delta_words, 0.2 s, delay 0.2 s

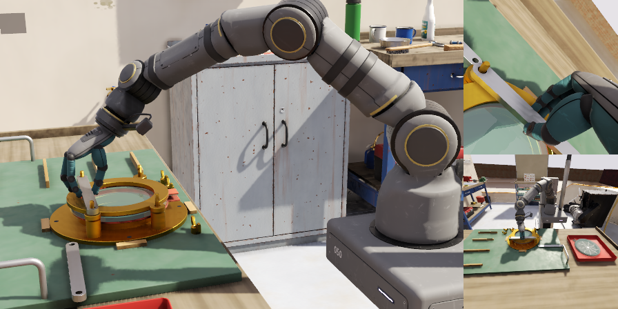R -265 398 1125, -2 100 -3, -95 -3 -32, 15, tips 12 24 104, 17 52 106, 4 52 105. Base. Camera 476, 0 29 96, 100 1 0

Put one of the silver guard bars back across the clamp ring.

R right 1 down 2 near 1 open 8t500495500i499506500m500505500 B500500500
